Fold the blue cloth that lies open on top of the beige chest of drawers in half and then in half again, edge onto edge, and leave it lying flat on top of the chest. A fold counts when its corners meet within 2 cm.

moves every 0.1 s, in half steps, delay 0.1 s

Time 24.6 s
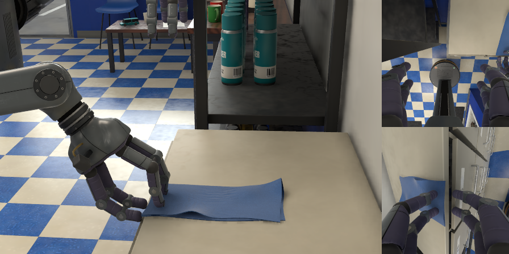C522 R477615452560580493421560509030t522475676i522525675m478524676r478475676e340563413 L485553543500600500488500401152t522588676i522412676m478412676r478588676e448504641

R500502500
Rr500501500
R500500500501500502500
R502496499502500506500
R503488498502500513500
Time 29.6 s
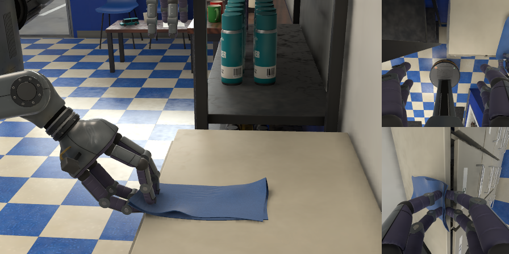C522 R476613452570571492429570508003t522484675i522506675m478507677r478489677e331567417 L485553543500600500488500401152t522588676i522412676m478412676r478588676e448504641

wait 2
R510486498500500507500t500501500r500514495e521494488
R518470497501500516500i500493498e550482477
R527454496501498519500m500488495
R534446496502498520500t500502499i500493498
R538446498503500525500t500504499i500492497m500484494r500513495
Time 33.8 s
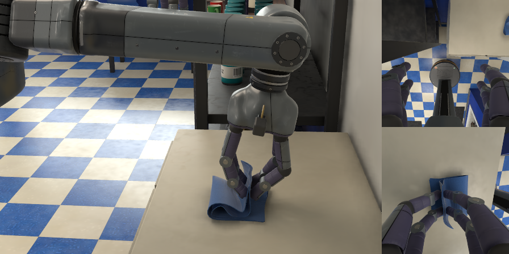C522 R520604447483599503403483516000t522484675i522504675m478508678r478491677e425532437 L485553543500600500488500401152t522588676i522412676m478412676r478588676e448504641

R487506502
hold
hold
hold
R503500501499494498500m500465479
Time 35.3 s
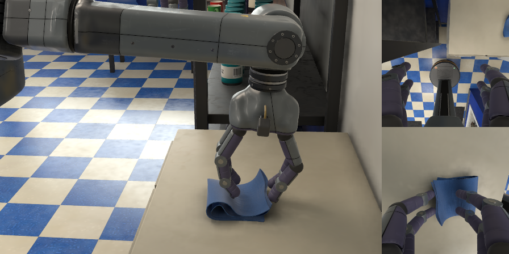C522 R525605446492600501401492511046t522468676i522533676m478533676r478467676e425531437 L485553543500600500488500401152t522588676i522412676m478412676r478588676e448504641

R509470499498500494500
R500458500500500493500
R491448501
R477446502499500496500
R465452505498500494500
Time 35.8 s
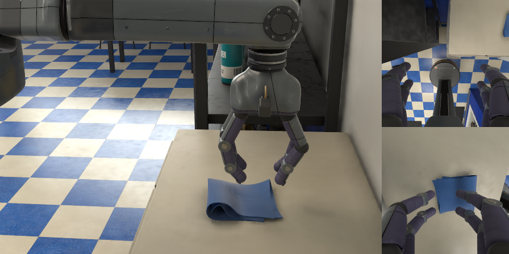C522 R525595446498600500401498511046t522468676i522533676m478533676r478468676e420526434 L485553543500600500488500401152t522588676i522412676m478412676r478588676e448504641

R453460506
R446470506
R449482504
R459492504
R478498503
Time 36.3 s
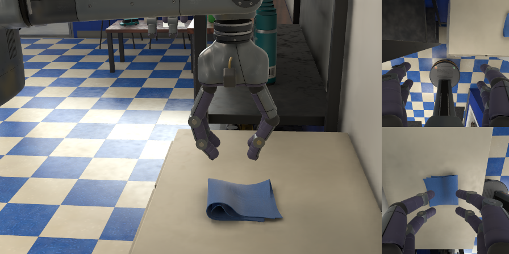C522 R513586447501600499401501511046t522468676i522533676m478533676r478468676e408524425 L485553543500600500488500401152t522588676i522412676m478412676r478588676e448504641

R494500502
hold
hold
R504512492510500500500t500503499i500497500m500497500r500503500
R508524487520500498500t500506499i500493499m500494499r500506499
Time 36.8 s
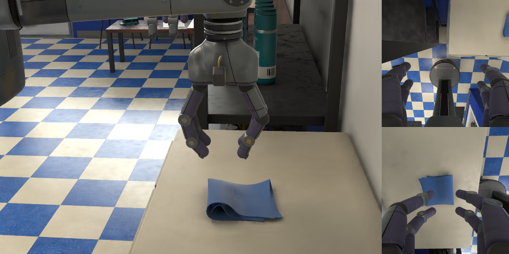C522 R511586448500600501401500511046t522468676i522533676m478533676r478468676e407525425 L485553543500600500488500401152t522588676i522412676m478412676r478588676e448504641

R510528483524500496500t500502500i500497500m500497500r500502500e492522488
R509528482522500497500t500505499i500493499m500494499r500506499e493522490
R510528483522502497500t500499500i500501500m500501500r500499500e497524492
R510528486522502497500
R510526486522500497500m500503501r500497501
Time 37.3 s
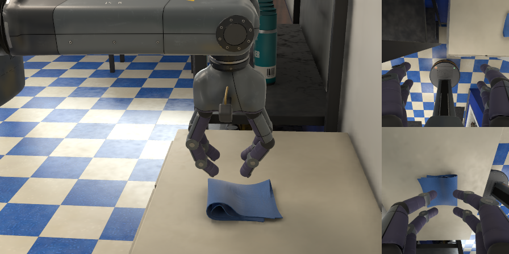C522 R514594444502598522401500512035t522472675i522527675m478528675r478472675e406532422 L485553543500600500488500401152t522588676i522412676m478412676r478588676e448504641

R509526484522500497500m500501501
R505518489513500498500
hold
hold
hold
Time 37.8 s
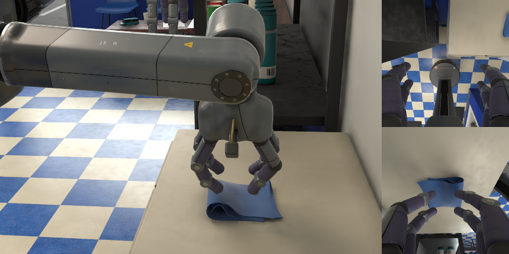C522 R516599442504594534401500511039t522471676i522529676m478530676r478470676e407536422 L485553542500600500488500401152t522588676i522412676m478412676r478588676e448504640

hold
hold
R486502505496500501500t500491500i500509500m500508500r500492500
R472504512488500501500t500489500i500511500m500510500r500490500
R475506510484500501500r500492500
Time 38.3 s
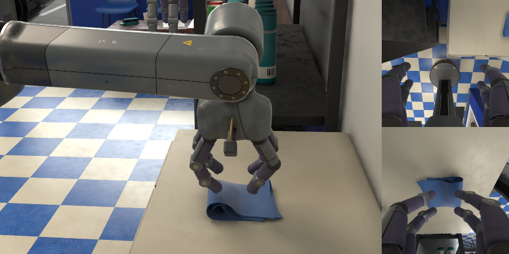C522 R514599443503595531401500511048t522466676i522533676m478533676r478466676e404535420 L486553542500600500488500401152t522588676i522412676m478412676r478588676e448504640

R486510507484500501500
R493516505485500503500
R497522502485500503500
R499526503487500502500
R498528504491500501500
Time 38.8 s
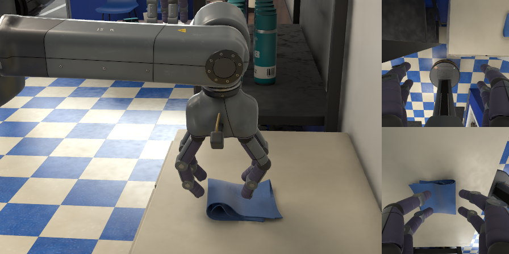C522 R510603444502599517401500511061t522460676i522540676m478539676r478461676e404533421 L486553543500600500488500401152t522588676i522412676m478412676r478588676e448504640

R492526503496500501500
R486520500
R480512502
R475504503
R473498504
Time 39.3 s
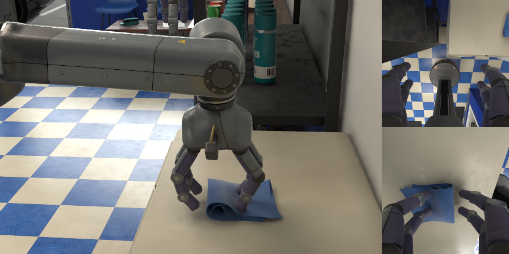C522 R507609444502599514401500512061t522460676i522540676m478539676r478461676e401535419 L485553543500600500488500401152t522588676i522412676m478412676r478588676e448504640

R472496505
R473496504e476498490
R475496503e480496492
R478498503
R480498502
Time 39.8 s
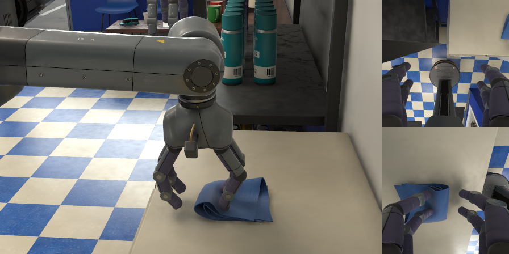C522 R500608445502599514401500512061t522460676i522540676m478539676r478461676e394535416 L485553543500600500488500401152t522588676i522412676m478412676r478588676e448504641

hold
hold
hold
R494498499510500500500
R491498497519500499500
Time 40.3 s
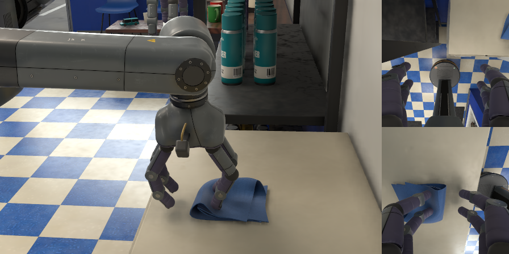C522 R498608445502599515401500511061t522460676i522540676m478539676r478461676e392536415 L485553543500600500488500401152t522588676i522412676m478412676r478588676e448504641

R489498495520500498500
R492496496518500497500
R496498498510500498500
hold
hold
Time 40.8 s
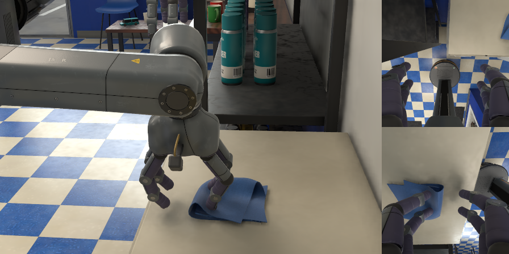C522 R496607445503596529401500511061t522460676i522540676m478539676r478461676e388539413 L485553542500600500488500401152t522588676i522412676m478412676r478588676e448504641

hold
R514498500496500501500
R529498500488500501500
R536500502484500501500
R537500501482500503500
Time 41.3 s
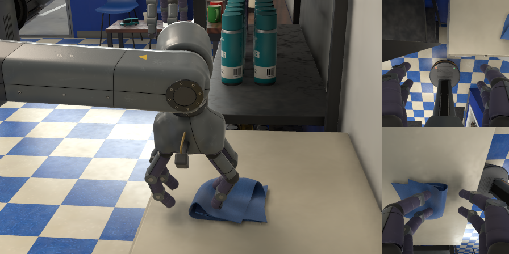C522 R500607445503597524401500511061t522460676i522540676m478539676r478461676e394536416 L485553542500600500488500401152t522588676i522412676m478412676r478588676e448504641

R532500500485500503500
R523498498488500501500
R520498498
R518498497
hold
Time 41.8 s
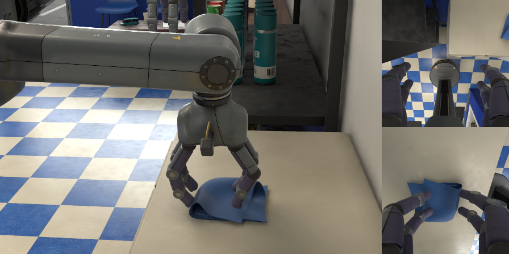C522 R508607444501599514401500511061t522460676i522540676m478539676r478461676e402534420 L485553543500600500488500401152t522588676i522412676m478412676r478588676e448504641

R503500501
hold
hold
hold
hold
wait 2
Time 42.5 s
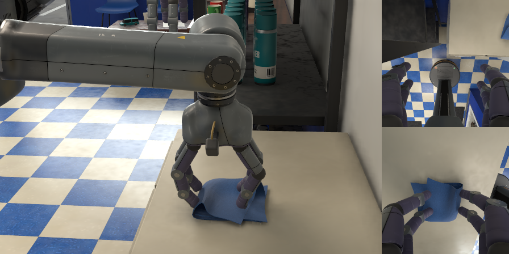C522 R508607444501599514401500511061t522460676i522540676m478539676r478461676e403534420 L485553543500600500488500401152t522588676i522412676m478412676r478588676e448504641

R497490499504500499500t500504500i500496500m500495500r500504500
R494478499509500499500t500512500i500488500m500488500r500512500e489496495
R499472491513500498500r500511500e491494497
R508472487516500499500t500505499i500493499m500492498r500508498
R524480486520500498500t500502500i500498500m500497500r500503500
